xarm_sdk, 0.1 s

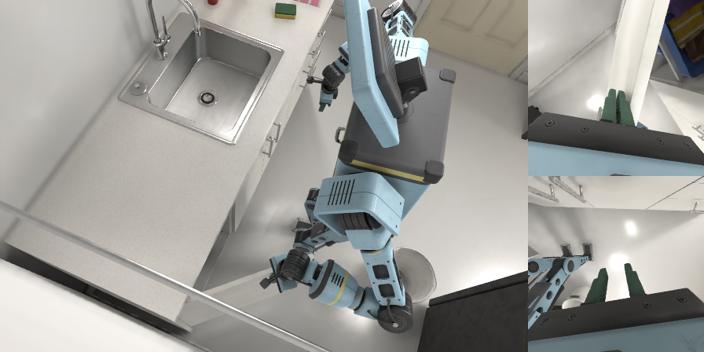R 171 -414 774, 2 1 -100, 17 -98 -1, 30. L 150 402 852, 20 8 -98, 58 -81 5, 4. Base. Camera 199 672 2173, 7 -43 -90, -95 -31 7
right.set_servo_cartesian([171.5, -414.4, 774.3, -179.7, -1.3, 10.0])
right.set_gripper_position(235)
left.set_servo_cartesian([150.4, 401.5, 851.7, 176.9, -12.2, 36.4])
left.set_gripper_position(29)
base.move(0.0, 0.0, 0.0)

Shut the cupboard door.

right.set_servo_cartesian([171.6, -414.3, 774.4, -179.7, -1.3, 10.0])
left.set_servo_cartesian([171.1, 377.3, 850.6, 174.8, -13.6, 29.9])
left.set_gripper_position(55)
